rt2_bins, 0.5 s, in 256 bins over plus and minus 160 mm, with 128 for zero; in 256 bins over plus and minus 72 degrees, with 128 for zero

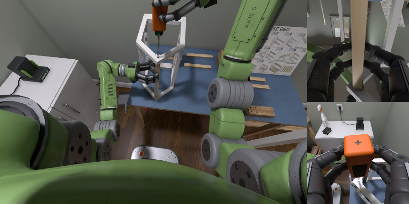R 480 37 551, 2 89 -46, 100 -2 2, 35, tips 19 -25 145, 18 25 145, -18 27 145, -18 -24 145. L 482 43 254, 2 -100 -1, 100 2 1, 15, tips 19 15 145, 18 -16 146, -18 -15 145, -18 15 145. Base. Camera 91 8 735, 44 6 -90, 13 -99 0

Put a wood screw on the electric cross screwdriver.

0 129 128 127 128 128 128 215 128 128 128 128 128 128 128 128 128 128 128 128 128 128 128 128 128 129 255 128 128 128 128 128 128 128 128 128 128 128 128 128 128 128
